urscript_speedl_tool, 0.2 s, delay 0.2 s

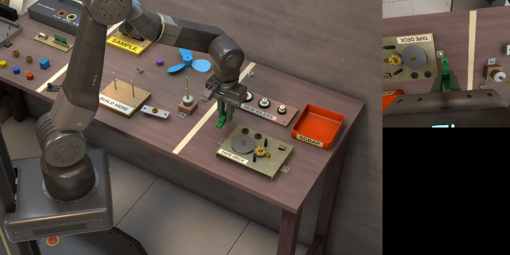R 72 1272 1339, 0 100 -1, -85 0 53, 15. Base. Camera 1341, -1 70 71, 100 2 0

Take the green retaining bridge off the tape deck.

speedl(in_tool([-0.002, 0.005, 0.085, 0.00, 0.00, 0.00]), a=5)
rq_move(255)
set_base([0.000, 0.000, 0.00])
